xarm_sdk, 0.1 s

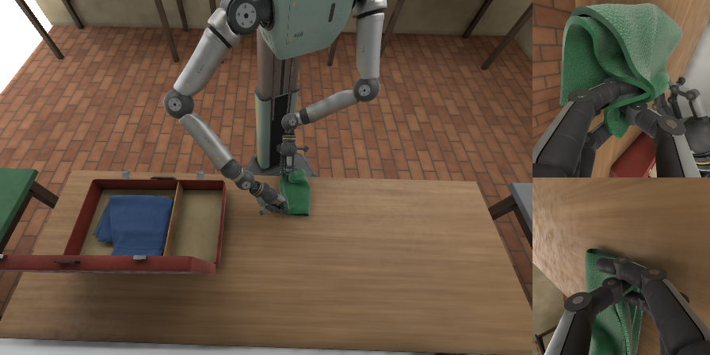R 492 -248 47, 43 55 -72, -20 -72 -67, 0, tips 0 5 141, 23 -16 138, 0 16 148, -23 7 142. L 338 -153 42, 69 -33 -64, 62 -19 76, 1, tips 0 4 143, 23 9 141, 0 -14 149, -23 9 140. Base. Camera 899 -513 1100, -47 21 -86, 40 92 1
right.set_servo_cartesian([492.3, -247.5, 47.3, -137.0, -11.4, -25.9])
right.set_gripper_position(0)
right.move_thumb(0.0, 4.5, 140.6)
right.move_index(23.0, -16.2, 137.7)
right.move_middle(0.0, 16.3, 147.9)
right.move_ring(-23.0, 6.6, 141.6)
left.set_servo_cartesian([338.1, -152.8, 42.1, 130.3, 4.2, 67.6])
left.set_gripper_position(7)
left.move_thumb(0.0, 4.3, 143.1)
left.move_index(23.0, 8.7, 140.7)
left.move_middle(0.0, -14.5, 149.3)
left.move_ring(-23.0, 9.1, 140.4)
base.move(0.0, 0.0, 0.0)

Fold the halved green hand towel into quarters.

right.set_servo_cartesian([492.4, -247.7, 47.3, -137.0, -11.4, -25.9])
right.move_thumb(0.0, 25.3, 123.9)
right.move_index(23.0, -16.3, 137.6)
right.move_middle(0.0, -8.8, 137.8)
right.move_ring(-23.0, 4.9, 140.5)
left.set_servo_cartesian([338.0, -155.7, 43.3, 130.2, 4.1, 67.6])
left.set_gripper_position(0)
left.move_thumb(0.0, -17.6, 127.7)
left.move_index(23.0, 8.8, 140.0)
left.move_middle(0.0, 10.4, 138.3)
left.move_ring(-23.0, 8.2, 140.0)
